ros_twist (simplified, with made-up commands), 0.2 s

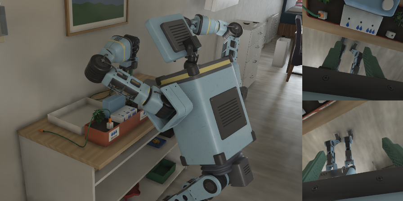R 361 -237 386, 0 0 -100, 0 -100 0, 110. L 402 165 324, 9 1 -100, 25 -97 2, 42. Base. Camera -749 1270 905, 61 -69 -40, -73 -68 5

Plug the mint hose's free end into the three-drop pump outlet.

right_twist: {linear: {x: 0.000, y: 0.000, z: 0.000}, angular: {x: 0.00, y: 0.00, z: 0.00}}
right_gripper: {position: 0.110}
left_twist: {linear: {x: 0.124, y: 0.121, z: -0.004}, angular: {x: -0.08, y: 0.25, z: 0.88}}
left_gripper: {position: 0.042}
cmd_vel: {linear: {x: 0.000, y: 0.000}, angular: {z: 0.00}}
